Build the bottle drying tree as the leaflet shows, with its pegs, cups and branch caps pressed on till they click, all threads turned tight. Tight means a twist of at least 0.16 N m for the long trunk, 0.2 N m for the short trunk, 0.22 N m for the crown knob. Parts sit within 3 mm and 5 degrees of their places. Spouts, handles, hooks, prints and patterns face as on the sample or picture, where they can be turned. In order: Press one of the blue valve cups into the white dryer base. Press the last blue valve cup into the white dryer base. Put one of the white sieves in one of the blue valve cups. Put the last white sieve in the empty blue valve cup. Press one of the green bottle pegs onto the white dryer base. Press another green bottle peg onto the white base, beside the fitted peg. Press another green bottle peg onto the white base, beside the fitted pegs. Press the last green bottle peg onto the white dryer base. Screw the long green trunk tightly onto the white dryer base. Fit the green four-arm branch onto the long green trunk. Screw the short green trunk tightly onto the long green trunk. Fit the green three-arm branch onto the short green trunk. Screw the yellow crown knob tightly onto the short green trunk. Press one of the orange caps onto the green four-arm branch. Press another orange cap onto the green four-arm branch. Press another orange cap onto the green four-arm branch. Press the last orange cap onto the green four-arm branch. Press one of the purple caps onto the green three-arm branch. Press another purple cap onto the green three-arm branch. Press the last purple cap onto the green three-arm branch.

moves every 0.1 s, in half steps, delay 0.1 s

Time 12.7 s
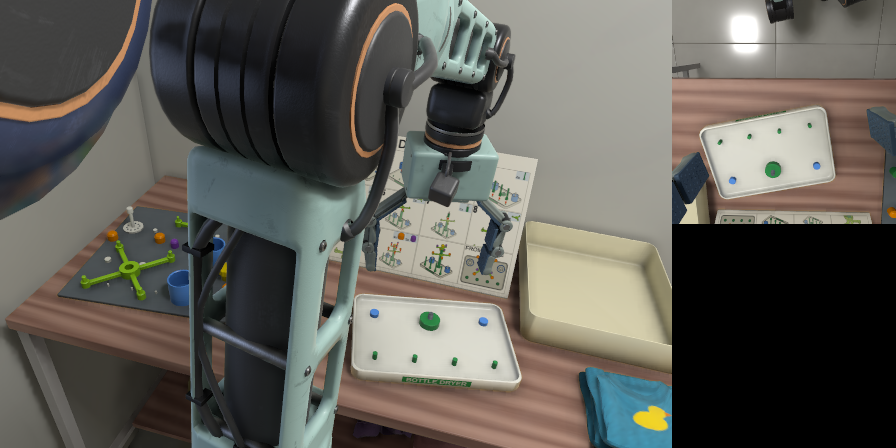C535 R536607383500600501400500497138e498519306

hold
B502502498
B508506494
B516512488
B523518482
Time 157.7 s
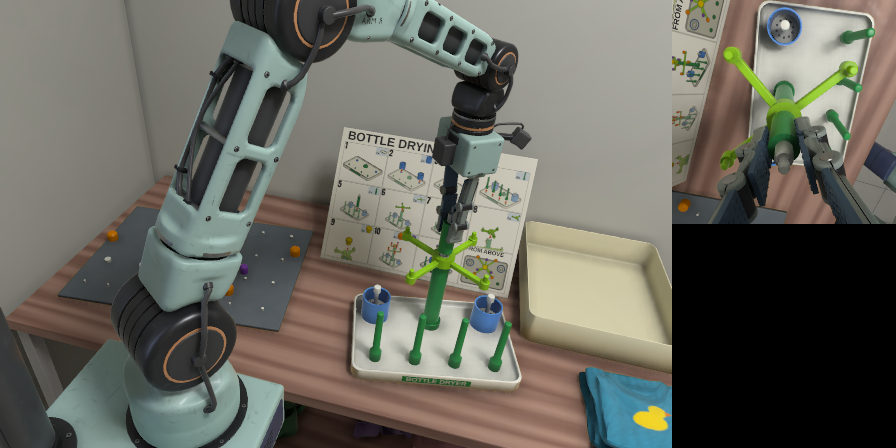C535 R556623432500600501532501405024e492527378

R501504502500570500500
R501504502500596500500
R499504503500606500500
R499504503500610500500
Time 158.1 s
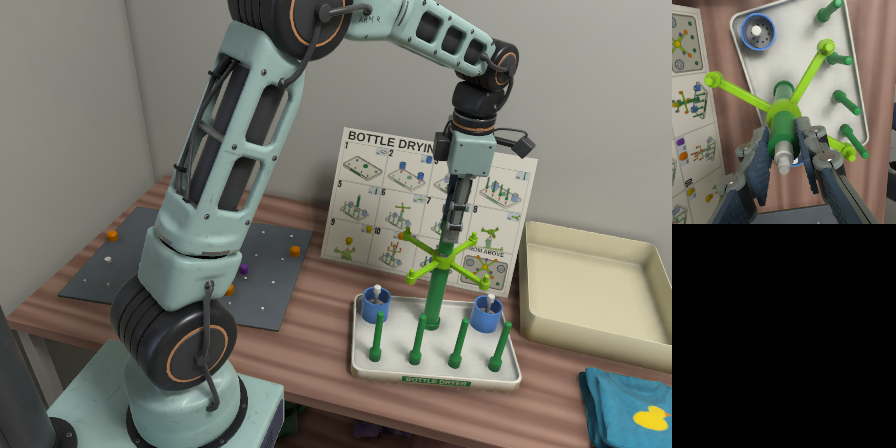C535 R556623432500600501476501403024e491527380

R501504502500614500500
R501504502500612500500
R501504502500610500500
R501504502500610500500
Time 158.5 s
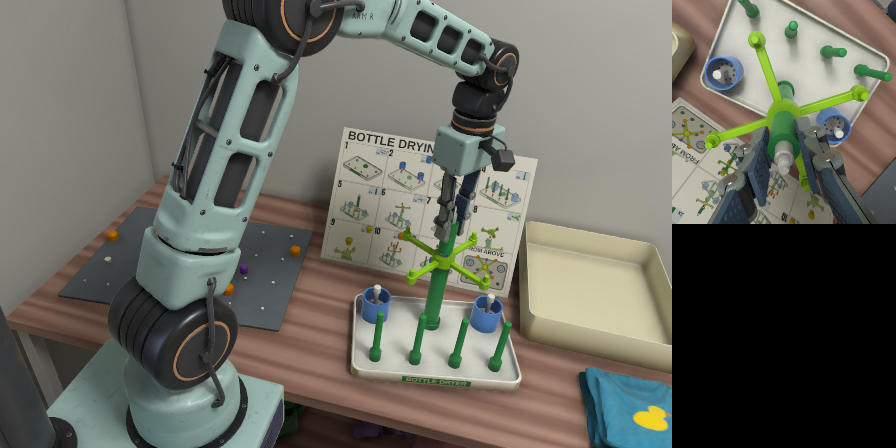C535 R556624432500600501411500454024e489528383

R501504502500612500500
R501504502499610498500
R501504502499612498500
R501504502502612499500e483504519
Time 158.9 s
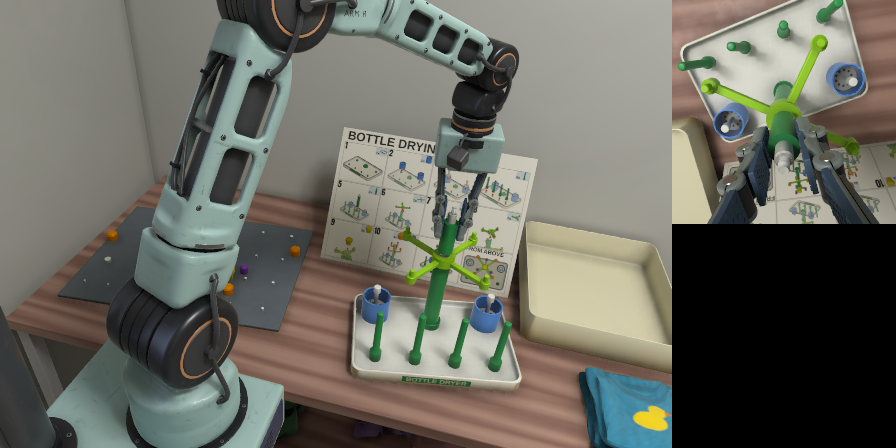C535 R556624433500600501406500535024e487528385

R501504502502610499500
R501502502499610498500
R501502502499612498500
R503502501501614497500
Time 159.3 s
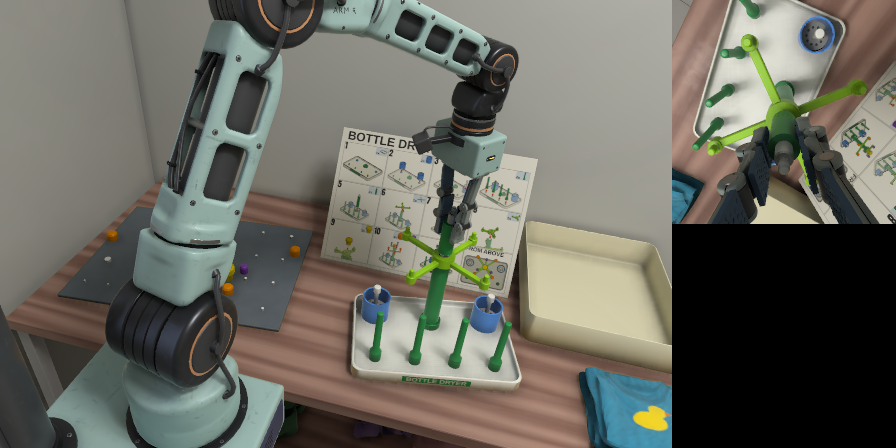C535 R556624433500600501463499593024e484529389

R503502501499610498500
R501502502500610500500
R500502500501608497500
R501502502499610498500
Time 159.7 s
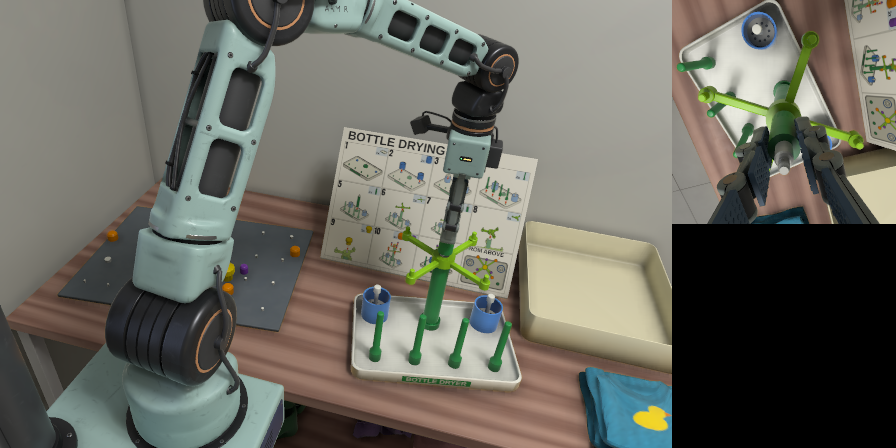C535 R556624433500600501545499589024e481530393

R503500501502610499500
R502500499502610499500
R501500502501608497500
R501500502501610497500
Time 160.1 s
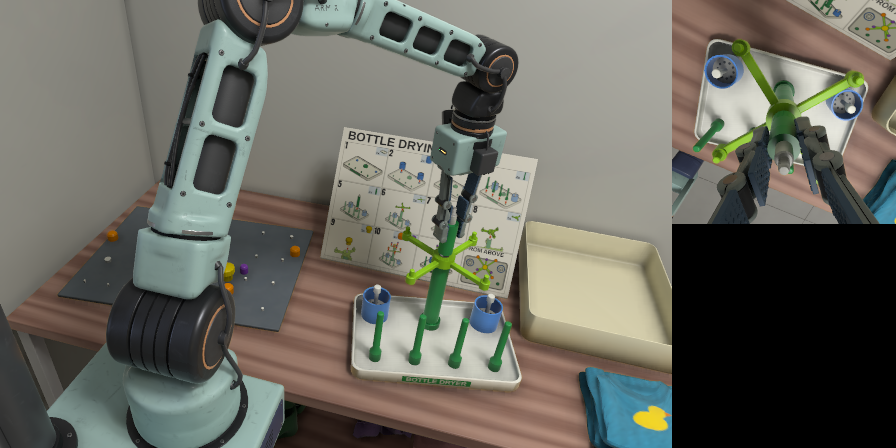C535 R556624433499600501596500527024e478532398

R502500499501608497500
R500498500501602497500
R501498502501564497500
R501498502501522497500
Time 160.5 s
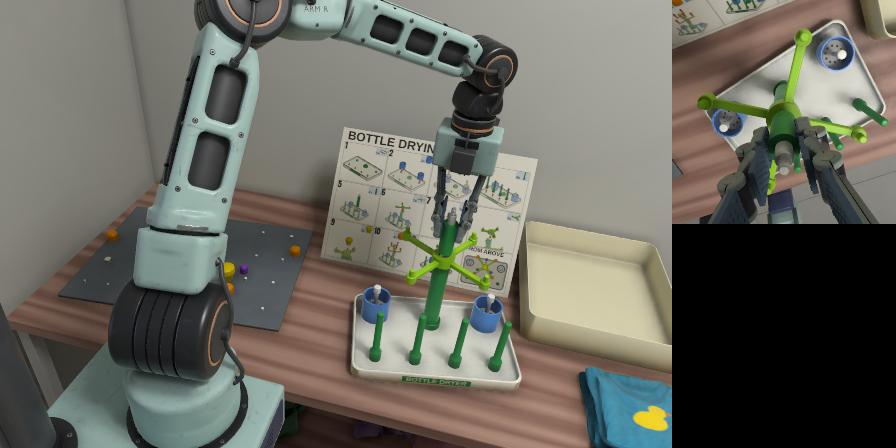C535 R556625433499600501588501453024e476535403

hold
hold
R502498499499500498510
hold
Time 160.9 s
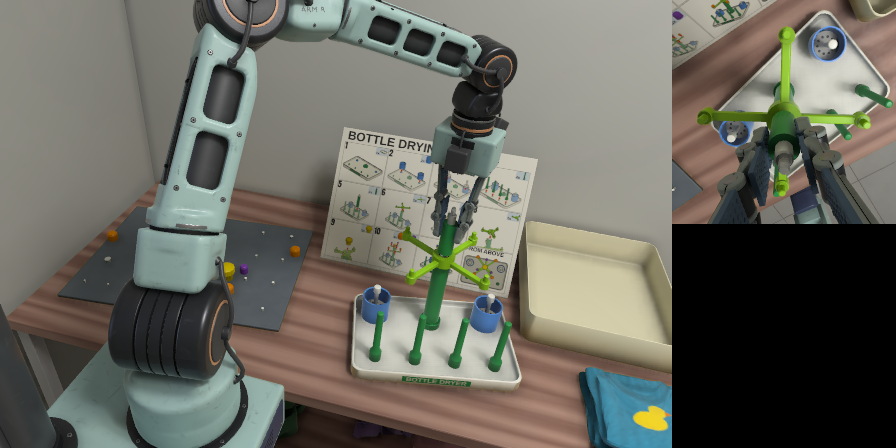C535 R556625433499600501586501449025e476535403

R500500500
hold
R500502500500496500500
R500502500500482500500
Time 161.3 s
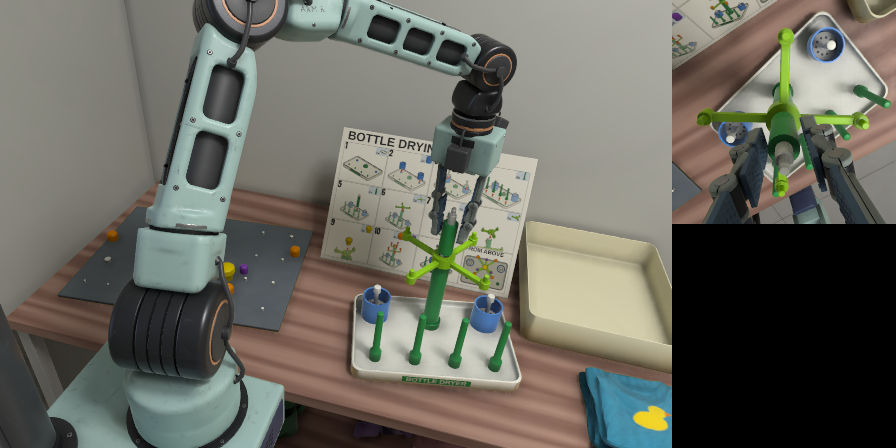C535 R556624433500600500586500449035e476535403

R500502500500464500500
R500500500500434500500e506492487
R500500500500408500500
R498502501500396500500
